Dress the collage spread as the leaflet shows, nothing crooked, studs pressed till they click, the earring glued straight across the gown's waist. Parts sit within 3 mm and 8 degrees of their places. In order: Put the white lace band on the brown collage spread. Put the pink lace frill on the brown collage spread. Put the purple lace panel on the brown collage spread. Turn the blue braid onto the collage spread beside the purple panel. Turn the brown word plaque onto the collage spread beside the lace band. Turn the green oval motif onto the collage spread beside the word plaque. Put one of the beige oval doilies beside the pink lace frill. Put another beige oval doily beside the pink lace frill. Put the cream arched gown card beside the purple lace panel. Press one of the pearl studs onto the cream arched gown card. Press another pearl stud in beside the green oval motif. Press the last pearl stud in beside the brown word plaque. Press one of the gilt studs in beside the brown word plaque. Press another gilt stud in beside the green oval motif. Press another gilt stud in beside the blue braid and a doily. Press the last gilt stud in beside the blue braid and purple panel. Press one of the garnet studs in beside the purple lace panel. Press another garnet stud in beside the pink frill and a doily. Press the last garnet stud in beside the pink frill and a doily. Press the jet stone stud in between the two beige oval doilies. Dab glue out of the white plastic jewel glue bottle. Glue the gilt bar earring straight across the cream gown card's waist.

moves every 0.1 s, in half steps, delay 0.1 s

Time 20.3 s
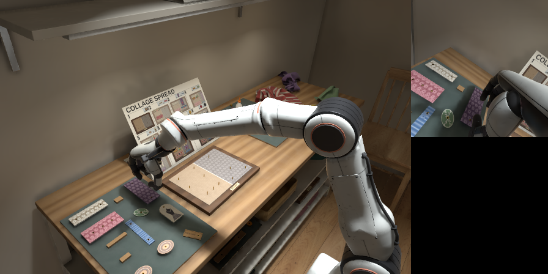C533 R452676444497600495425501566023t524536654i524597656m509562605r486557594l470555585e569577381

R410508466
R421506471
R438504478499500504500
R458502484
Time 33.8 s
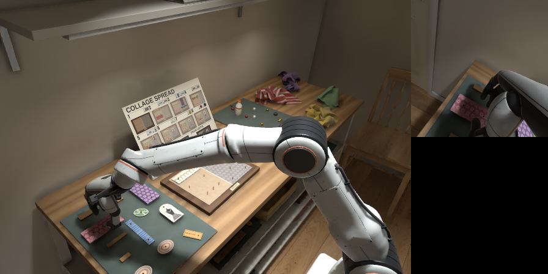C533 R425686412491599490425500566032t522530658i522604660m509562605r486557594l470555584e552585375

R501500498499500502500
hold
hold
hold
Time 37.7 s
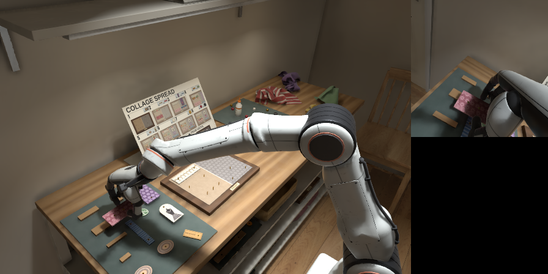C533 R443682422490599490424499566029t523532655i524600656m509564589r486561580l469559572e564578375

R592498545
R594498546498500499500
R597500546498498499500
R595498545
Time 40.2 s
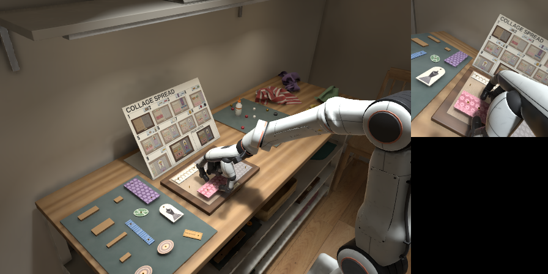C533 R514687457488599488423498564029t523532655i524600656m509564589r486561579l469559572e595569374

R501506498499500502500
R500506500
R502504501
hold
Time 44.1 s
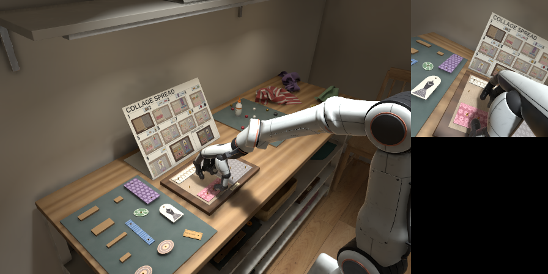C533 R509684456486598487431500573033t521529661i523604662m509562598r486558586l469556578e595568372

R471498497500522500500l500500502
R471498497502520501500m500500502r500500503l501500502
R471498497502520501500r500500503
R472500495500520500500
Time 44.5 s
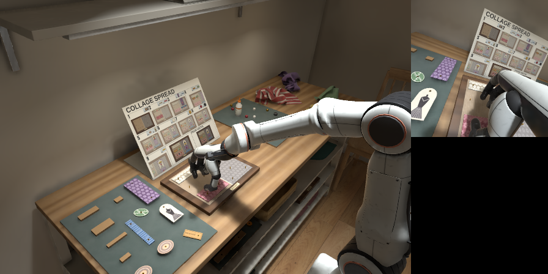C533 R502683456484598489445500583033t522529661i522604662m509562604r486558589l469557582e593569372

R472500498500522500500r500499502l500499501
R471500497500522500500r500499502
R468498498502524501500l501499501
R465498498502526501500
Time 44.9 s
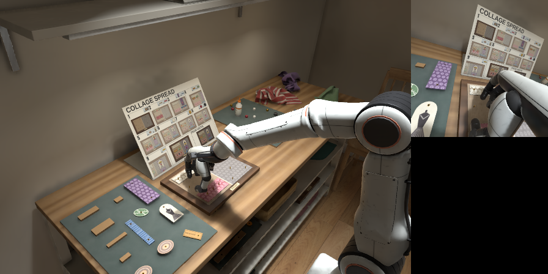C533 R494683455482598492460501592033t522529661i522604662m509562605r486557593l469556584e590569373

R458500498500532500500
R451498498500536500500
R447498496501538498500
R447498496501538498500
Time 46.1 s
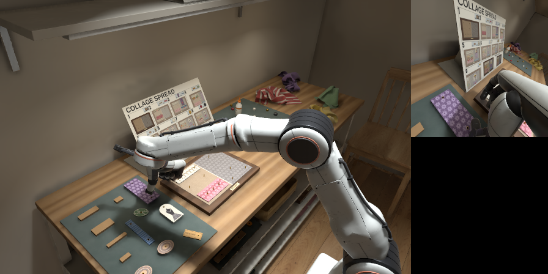C533 R461683454482598507539500592033t522529661i522604662m509562605r486557594l470555584e554585380

R453500498500532500500
R456504497500530500500
R469512499500522500500
R481518499500512500500
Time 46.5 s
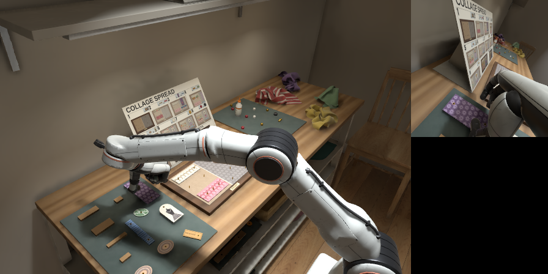C533 R451684454485598512561500579033t522529661i522604662m509562605r486557594l470555584e539599383

R494510501499504502500
R500502500
hold
R503498499500500500500
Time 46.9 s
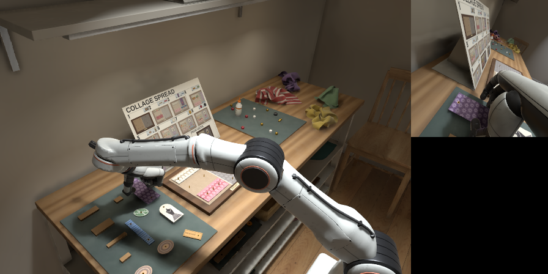C533 R448686454485598513566500575033t522529661i522604662m509562605r486557594l470555584e535605384

hold
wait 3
R503496502
hold
hold
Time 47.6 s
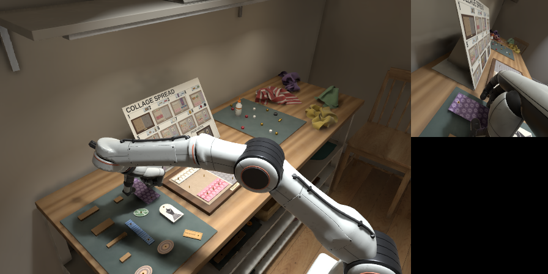C533 R448686454485598513566500575033t522529661i522604662m509562605r486557594l470555584e535605384

hold
R502514501
R501528503
R501530503
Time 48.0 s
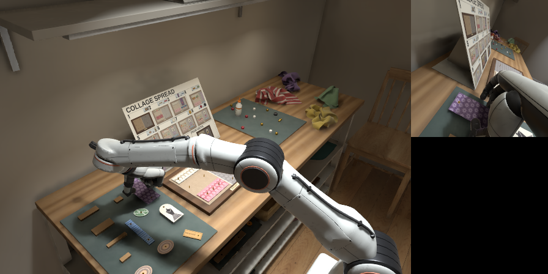C533 R448688454486598512566500575033t522529661i522604662m509562605r486557594l470555584e535605384

R502518501
R503508499
hold
hold
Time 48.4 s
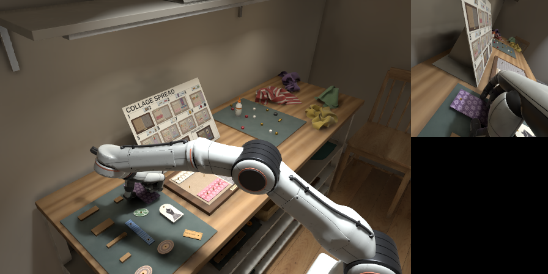C533 R448692454485598513566500575033t522529661i522605662m509562605r486557594l470555584e534607384

Rt501502496i501497495
Rt501505494i501495494
hold
Ri501496499
Rt499500503i500497500m500500499
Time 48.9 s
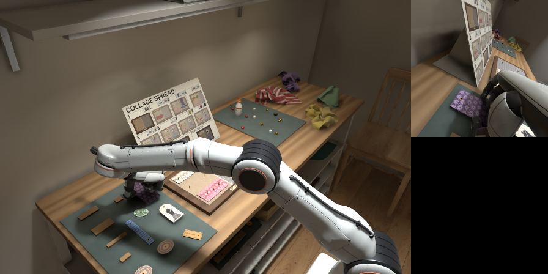C533 R448692454485598513566500575029t523532656i523602657m509562605r486557594l470555584e534606384

Rt499502503i501495499m500500496r500500496l500501497
Rt500504502m500499495l501500496
Rt501505499i501496498m500500495r500500496l501501496
Rt501505498m500500495r500500496l501501496
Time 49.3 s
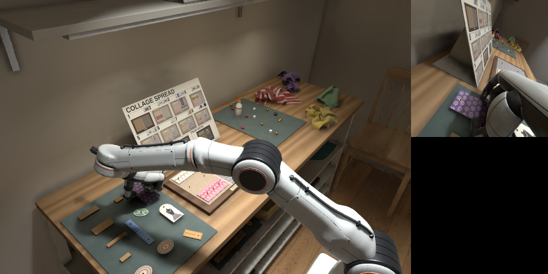C533 R448692454485598513566500575030t522530659i523601657m509562601r486557590l470556581e534606384

Rm500500496r500500496
Rm500500496r500501496l500501497
R502496501t500506498i500495498m500500496r499501496l500501497
R503478499t500507498i501494498m500500496r499501496l500501497
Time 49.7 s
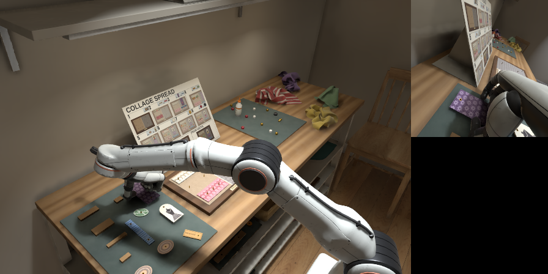C533 R448692454485598512566500575030t523531658i523601657m509562597r486557586l470557578e534606384

R507458497m500500496r499501496l500501497
R527446489i501494498m500501496r500501497l500501497
R552454484
R575472507m500502498r500502498l500501498
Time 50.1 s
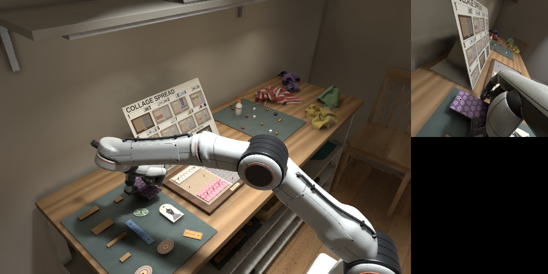C533 R452684453485598513566500575030t523531658i523601657m509563591r486558581l469559573e537602383

R586490536
R590500553498500499500
R589498558497500501500
R588496559
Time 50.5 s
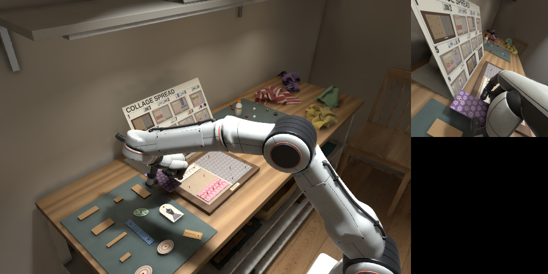C533 R470682461484598512565501576031t523531658i523601657m509564589r486560580l469560572e550590383

R589496558
R589498558
R588498559500500500500
R588498559
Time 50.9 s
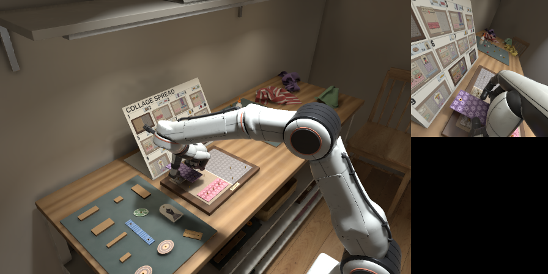C533 R488682473484598511565502576031t523531658i523601657m509564589r486560580l469560572e561583386

R586496558500500500500
R586496558
R586496558
R581500552500500500500
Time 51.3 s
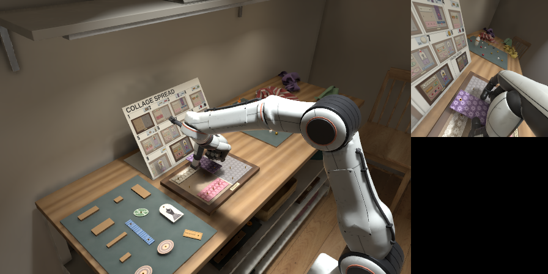C533 R507682486483598510565503576031t523531658i523601657m509564589r486560580l469560572e570579388

R574502548
R553512533
R529520517
R513516506
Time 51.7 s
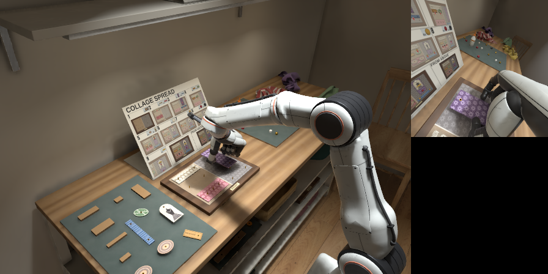C533 R520684495483598509564504576031t523531658i523601657m509564589r486560580l469560572e576577391

hold
Rt501508497i501495499r499501499
hold
hold
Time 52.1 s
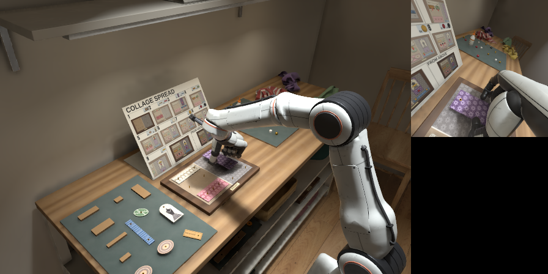C533 R521686496483598510565503576031t523531658i523602657m509564589r486560579l469560572e576578391

hold
hold
R499498497
hold
hold
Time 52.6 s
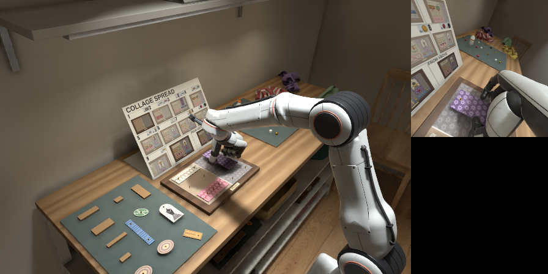C533 R521686496483598510565503576030t524532657i524602658m509564589r485561579l469560572e576578391

hold
R501500498503500499500
R502502497
R501502496506500499500
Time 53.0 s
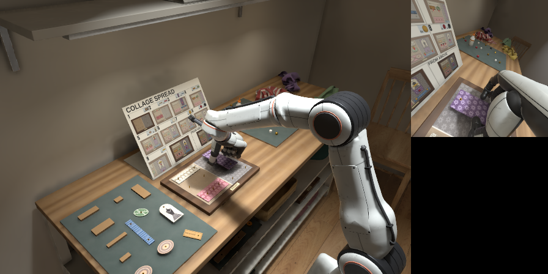C533 R521686496484598511565502576030t524532657i524602658m509564589r485561579l469560572e576578391

R501500496506498499500
R499500497
hold
R503502499
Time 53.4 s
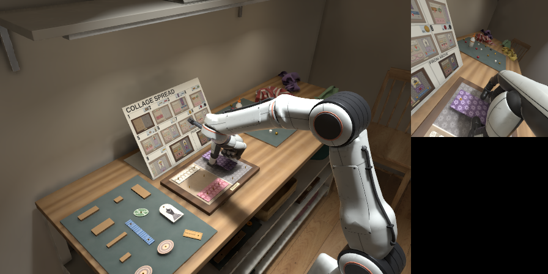C533 R520687496484598513564500577030t524532657i524602658m509564589r485561579l469560572e575578391

R503504499
R503506499
R501504498
R501504498
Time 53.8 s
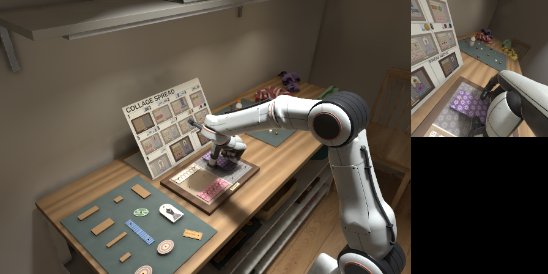C533 R520688496484598513564500577030t524532657i524602658m509564589r485561579l469560572e575578391

R501504498
hold
hold
hold
R503502499501500498500
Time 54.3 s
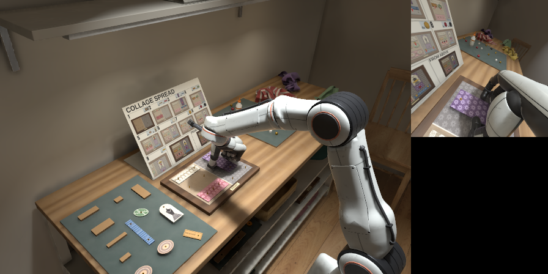C533 R520689496484598513564500577030t524532657i524602658m509564589r485561579l469560572e575578391

R503506499499500497500
R501506498
hold
hold
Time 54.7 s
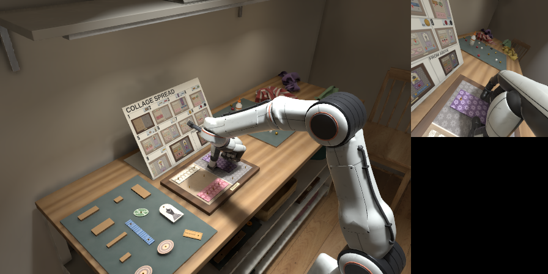C533 R521690496486598513564499577030t524532657i524602658m509564589r485561579l469560572e574579392

hold
Rt500503499i500497499
Rt500499500i500499500
Rt500499501i500501502
Rt499499502i499502504
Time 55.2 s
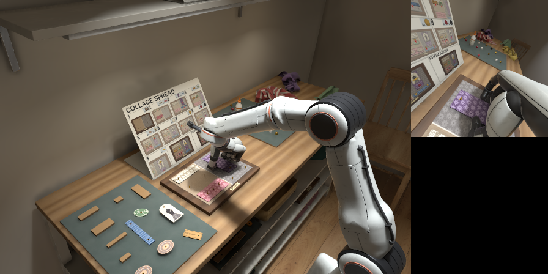C533 R521690496486598513564499577031t524531657i523602658m509564589r485561579l469560572e574579392

Rt499499503i499503505m500499502r500499501l500499501
Rt498499502i499501503m500499507r500498506l501498505
Rt498499502m500499508r500498505l500498504
Rt497499501m500500508r500499504l501497507
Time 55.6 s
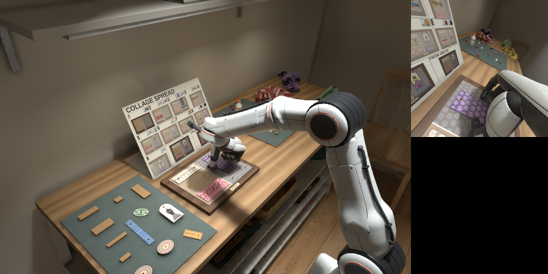C533 R521690496485598513564499577032t522530660i522604663m509563594r486559583l469558575e574579392

Rm500499506r500500503l501498505
Rt499497501r500500503
Rr500500503l501500502
R499490494t502504494i501495494m500500505r500499507l501500504
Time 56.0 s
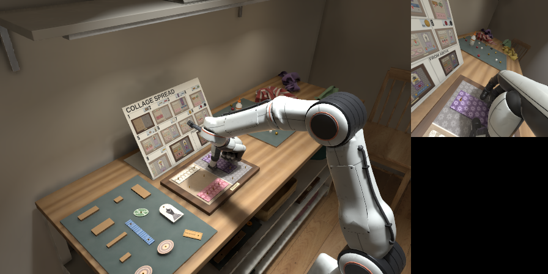C533 R521690496485598513564499577031t521531661i522604663m509562601r486558587l469556580e574579392

R495470489t503509494i502489494
R480460472t503511495i502489495
R459470446498500499500i501492499
R442486425498502496500i501494500
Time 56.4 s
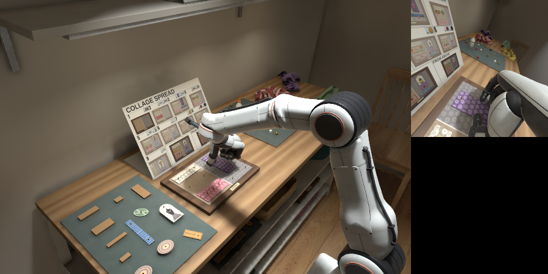C533 R519685493485598513564499577019t524538655i524595657m509562605r486557593l470556584e575577389

R436496416498502496500
R434500415497500498500t500502500
R433502414496500499500
R435502413494500498500t500502500
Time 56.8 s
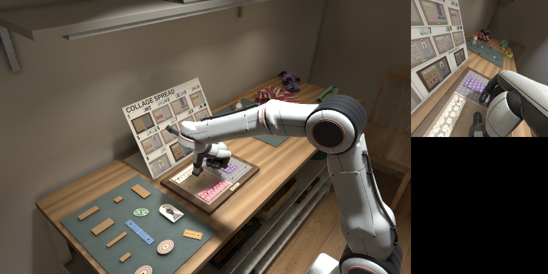C533 R504683473488598512565499576012t524542655i525589657m509562606r486557593l470556584e571577384

R435502413495500497500t500499499i500498499
R434500415t500501498i500496498m500500497r500500498l500500498
R433500414496500499500t500500499i500499499m499500500r500500501l501500500
R436500416494500498500t500503499i500498499m500500499r500500499l501500499
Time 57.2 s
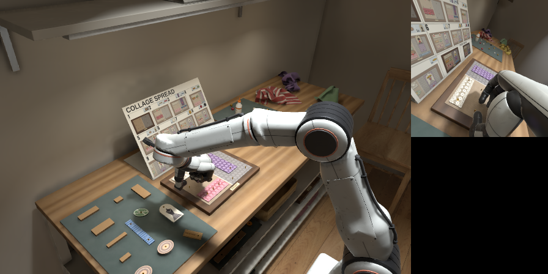C533 R491683457490599511565498576011t524543654i525588656m509562605r486557593l470556584e564579379

R436502413t500501501i500502501m500500502r500500501l501500501
R435502413496502499500l500500501
R436500413496502499500r500500501
R434500415496500499500
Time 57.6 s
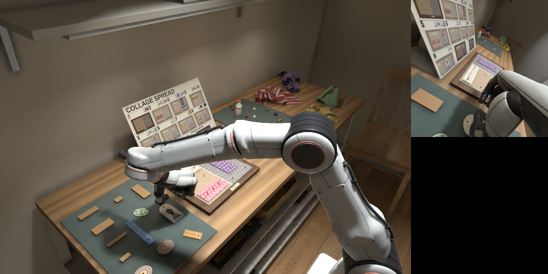C533 R475684436491599509566499575010t524544654i525589656m509562605r486557593l470556584e556583375

R434500415496500499500
R436500416494500498500
R442500422
R451506436496500499500
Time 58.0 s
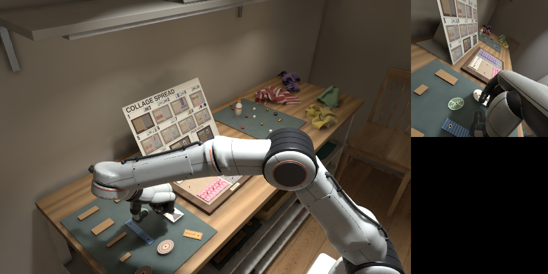C533 R463684419493600507567499574010t524544655i525589657m509562606r486557594l470556585e546589370

R467516456
R481516475
hold
R501500498
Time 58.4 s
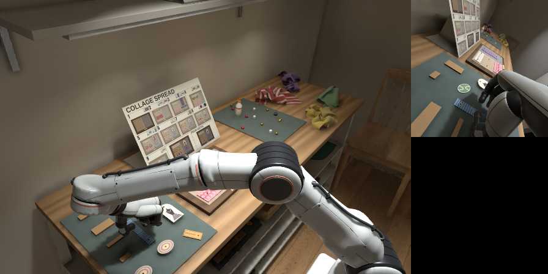C533 R455686409494600506567500574010t524544655i525589657m509562606r486557594l470556585e539595367

hold
hold
hold
R503498502
hold
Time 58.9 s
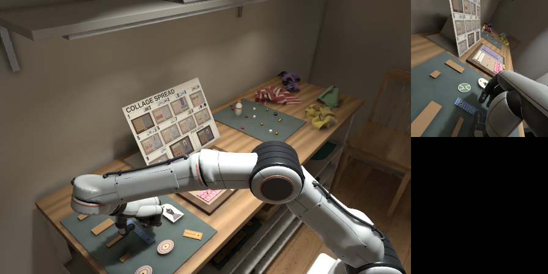C533 R454687408494600505567501574010t524544655i525589657m509562606r486557594l470556585e539595367

R503498502
hold
hold
hold
R504512501
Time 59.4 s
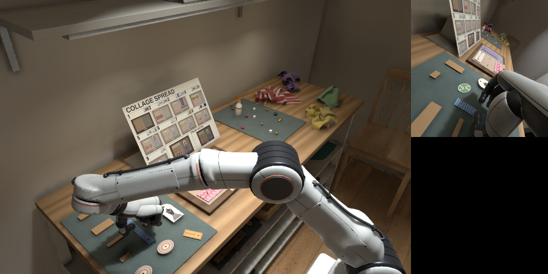C533 R454687409493600505567501574010t524544655i525589657m509562606r486557594l470556585e539595367

R504528501
R503534502
R502526501
R503518499
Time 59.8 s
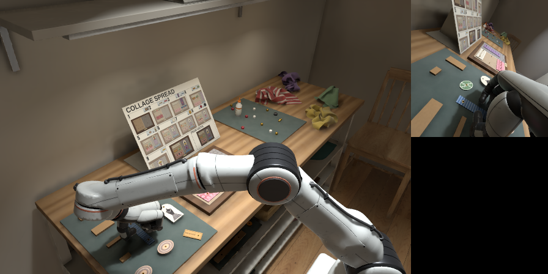C533 R455693409494600505567500574010t524544655i525589657m509562606r486557594l470556585e538597367

R503514499
hold
hold
hold
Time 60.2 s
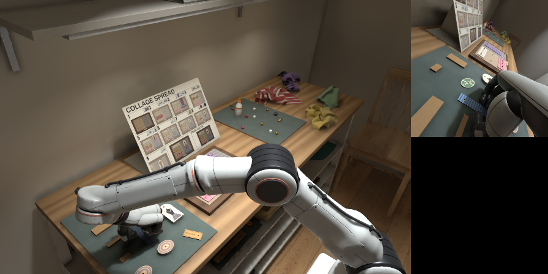C533 R455695409494600505567501574010t524544655i525589657m509562606r486557594l470556585e537597367

Rt500505500i500495500
hold
Rt500505500i500495500
Rt500503500i501495500
Rt500500499i500498499m500500499r500500499
